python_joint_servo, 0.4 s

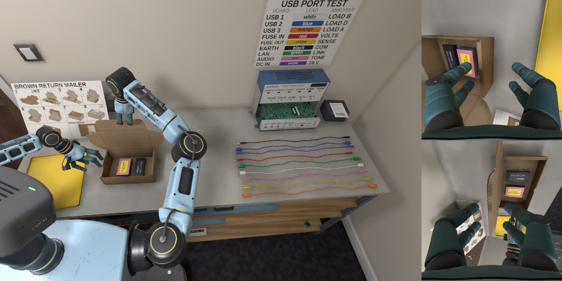R joints 91 18 -66 71 81 -97 -129, 582 -48 1168, 20 20 -96, -98 1 -21, 40, tips 19 -28 131, 19 28 131, -19 28 131, -19 -28 131. L joints 89 47 -104 93 105 -61 -51, 503 149 955, 0 -36 -93, 2 93 -36, 64, tips 19 40 131, 19 -40 131, -19 -40 131, -19 40 131. Torso joints 760. Base. Camera -60 -315 1849, 59 -7 -80, -8 -100 3
right.servo_j([1.587, 0.320, -1.153, 1.247, 1.406, -1.685, -2.255])
right.gripper.move(0.040)
right.move_thumb(0.019, -0.028, 0.131)
right.move_index(0.019, 0.028, 0.131)
right.move_middle(-0.019, 0.028, 0.131)
right.move_ring(-0.019, -0.028, 0.131)
left.servo_j([1.555, 0.827, -1.813, 1.626, 1.836, -1.062, -0.897])
left.gripper.move(0.064)
left.move_thumb(0.019, 0.040, 0.131)
left.move_index(0.019, -0.040, 0.131)
left.move_middle(-0.019, -0.040, 0.131)
left.move_ring(-0.019, 0.040, 0.131)
torso.move(0.760)
base.move(0.000, 0.000, 0.000)

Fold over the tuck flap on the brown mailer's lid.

right.servo_j([1.583, 0.324, -1.151, 1.254, 1.402, -1.680, -2.250])
left.servo_j([1.548, 0.841, -1.808, 1.623, 1.850, -1.062, -0.919])
left.move_ring(-0.019, 0.041, 0.131)
